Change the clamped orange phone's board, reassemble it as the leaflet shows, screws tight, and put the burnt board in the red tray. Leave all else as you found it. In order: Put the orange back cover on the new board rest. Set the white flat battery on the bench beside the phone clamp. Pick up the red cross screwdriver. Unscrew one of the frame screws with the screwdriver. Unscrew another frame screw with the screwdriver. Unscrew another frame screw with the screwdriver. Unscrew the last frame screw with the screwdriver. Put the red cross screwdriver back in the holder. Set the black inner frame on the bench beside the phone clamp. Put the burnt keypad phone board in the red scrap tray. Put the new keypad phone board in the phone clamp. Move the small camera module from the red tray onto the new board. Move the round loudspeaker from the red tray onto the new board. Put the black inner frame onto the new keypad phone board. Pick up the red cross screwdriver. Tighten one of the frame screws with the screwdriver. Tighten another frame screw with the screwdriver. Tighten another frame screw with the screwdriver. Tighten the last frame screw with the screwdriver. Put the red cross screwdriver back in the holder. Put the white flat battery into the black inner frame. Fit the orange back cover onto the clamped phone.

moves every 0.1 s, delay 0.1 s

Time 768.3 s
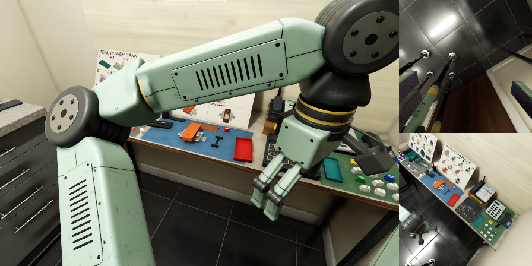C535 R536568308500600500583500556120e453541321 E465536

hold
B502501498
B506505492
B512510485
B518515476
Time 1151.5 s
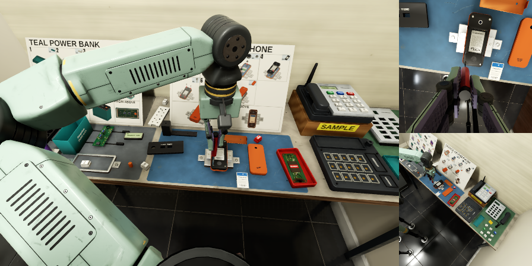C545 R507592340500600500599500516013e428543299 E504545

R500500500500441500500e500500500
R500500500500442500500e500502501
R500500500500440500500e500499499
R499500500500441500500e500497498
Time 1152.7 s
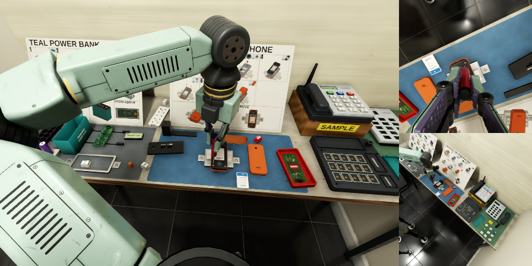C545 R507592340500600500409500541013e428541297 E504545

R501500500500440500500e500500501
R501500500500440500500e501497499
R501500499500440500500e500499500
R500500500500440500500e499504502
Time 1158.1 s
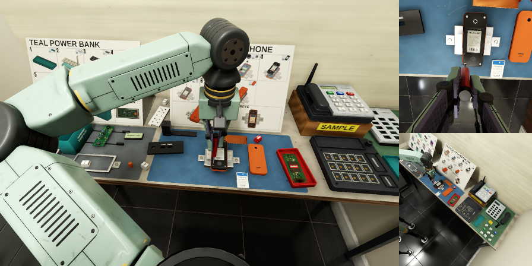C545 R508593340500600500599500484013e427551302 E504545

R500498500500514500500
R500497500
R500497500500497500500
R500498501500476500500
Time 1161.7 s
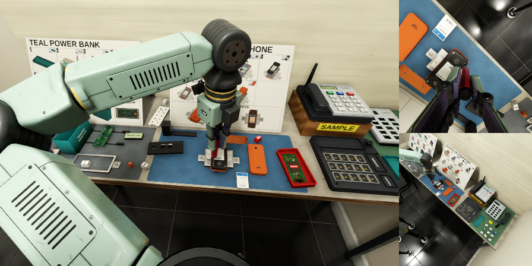C545 R508593339500600501415500447013e427548301 E504545

R499503500499560499500e498500497
R499503500500560500500e498501498
R499503500500561500500e500502500
R499503501499560500500e499502500
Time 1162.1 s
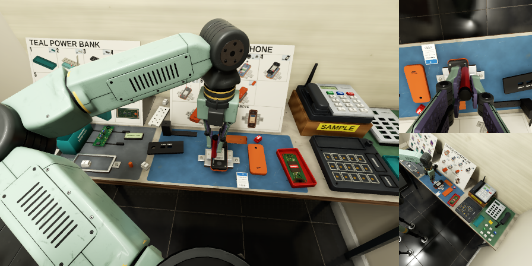C545 R507593339500600501408500540013e427551302 E504545

R499503501499560500500e500502501
R499503501500560500500e500499499
R500503501500560500500e500500500
R500503501500560501500e501500501
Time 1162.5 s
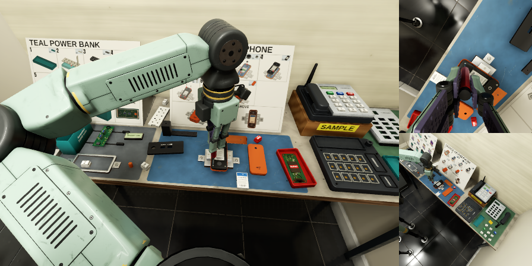C545 R507593340501600500460500592013e427551302 E504545

R500503501500560501500e502500502
R500503501500560500500e501505503
R500503501500560500500e501501501
R501503501500561501500e501502503
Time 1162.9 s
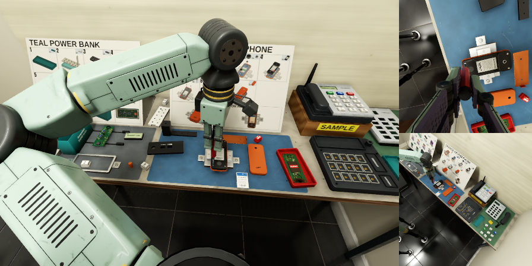C545 R507593340501600500543499590013e427551302 E504545

R501503501500560501500e502499502
R501503501500560501500e501501502
R501503501500560500500e501502502
R501503500500560500500e501500501
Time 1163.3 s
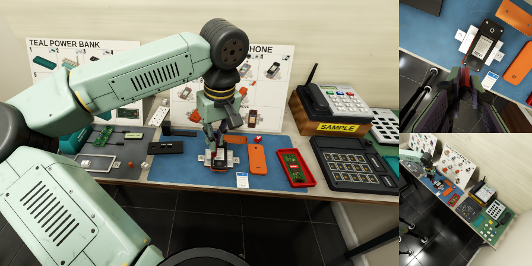C545 R508593340500600500596500527013e427551303 E504545

R501502500500557500500e501502502
R501500500500537500500
R500498500500515500500
R500497500
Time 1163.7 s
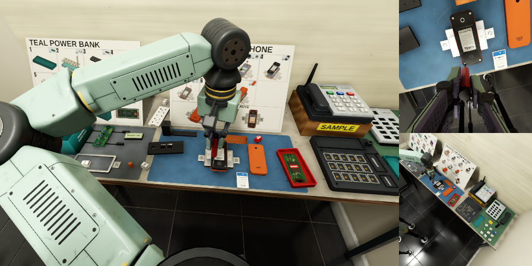C545 R508593340500600500593500464013e428552303 E504545

R500497500500496500500
R500498501500476500500
R499500501500455500500
R498500500500444500500e500479487
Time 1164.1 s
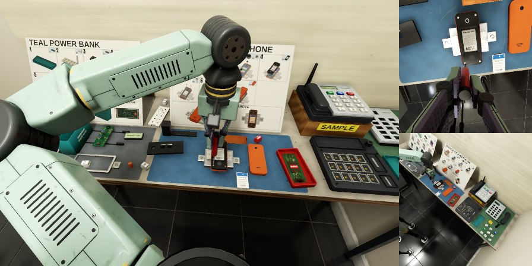C545 R508592340500600500599500485013e428550303 E504545

R498500500500440500500
R499500500500440500500e501486491
R499500499500441500500e500495496
R499500499500442500500e498500498
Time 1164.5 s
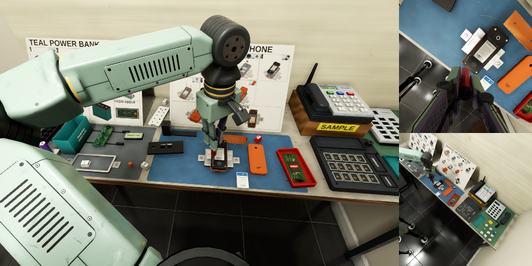C545 R507592340500600500569500572013e428542298 E504545

R499500499500441500500e499503501
R500500499500440500500e499499498
R500500499500440500500e500498498
R499499499500440500500e499501500
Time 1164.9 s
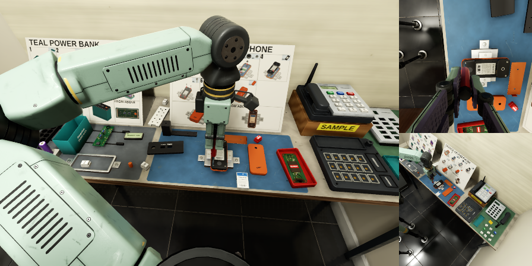C545 R507592340500600500491500600013e428541297 E504545

R500500499500441500500e499501500
R500501499500441500500e500500500
R501500499500441500500e500502501
R501499499500442500500e500503502
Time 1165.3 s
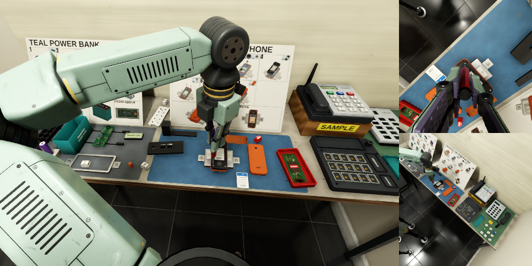C545 R507592339500600500418500558013e428542297 E504545

R501500499500442500500e501499500
R501500499500441500500e501499500
R501500499500440500500e501498500
R501500500500441500500e501498500
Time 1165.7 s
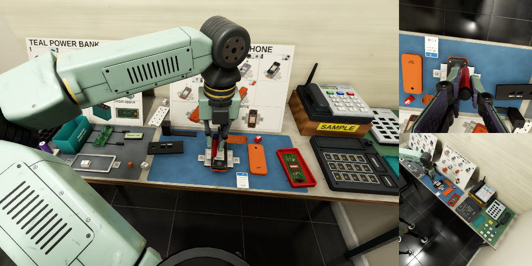C545 R507592339500600500401500487013e428542297 E504545

R501500500500441500500e502500502
R501500501500441500500e501503503
R501500501500444500500e501500501
R501501500500465500500e500503503
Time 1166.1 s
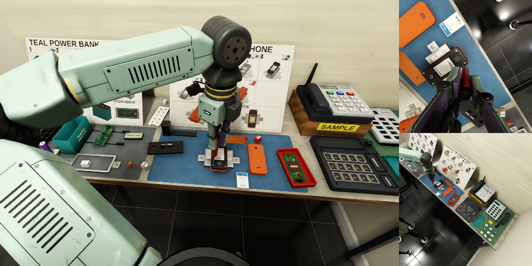C545 R508592339500600500451500413013e428542298 E504545

R501502500500485500500e499508505
R500504500
R500505500
hold
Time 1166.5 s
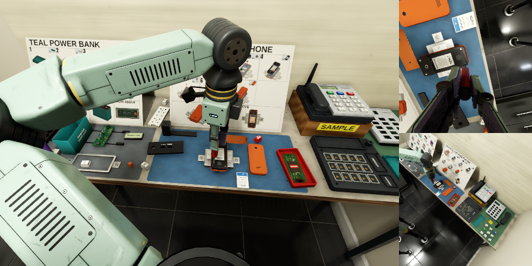C545 R508593339500600500463500407013e428544299 E504545

R500504500
hold
hold
R499504500500524500500
R499504499500548500500e497527512
